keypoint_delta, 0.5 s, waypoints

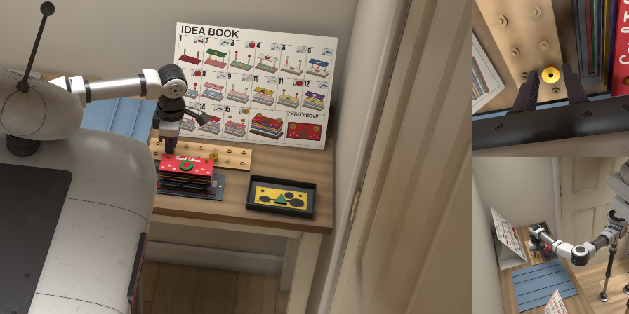R -68 1402 1479, 0 100 0, -9 0 -100, 34. Base. Camera 1434, 5 69 72, 100 -7 0

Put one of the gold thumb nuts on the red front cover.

R500504500497500474502500524 B500500500
